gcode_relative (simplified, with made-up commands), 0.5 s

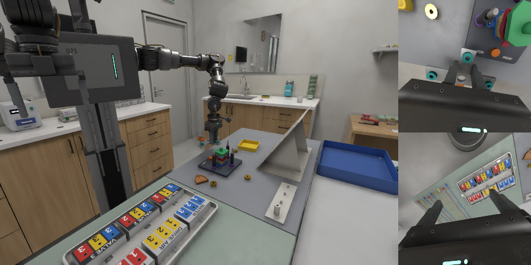R 459 -140 387, 0 0 -100, 0 100 0, 110. L 295 496 81, 0 0 -100, 29 -96 0, 29. Camera 1003 -117 465, -76 55 -33, 60 80 -3

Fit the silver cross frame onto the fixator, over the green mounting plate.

T2 G91 G1 X46.2 Y-46.9 Z34.0 A0.0 B0.0 C0.0 S0.6
